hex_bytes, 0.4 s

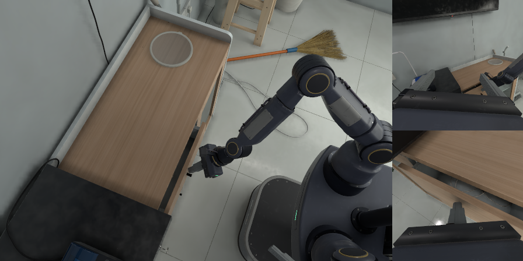R 42 1046 278, -65 75 -14, -21 1 98, 0. L 172 668 -43, -74 7 66, 65 28 70, 110. Camera 1755, 5 92 38, 100 -5 0

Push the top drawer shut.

8B38A18A881B8287E5FEF7FD7FD801800800800000
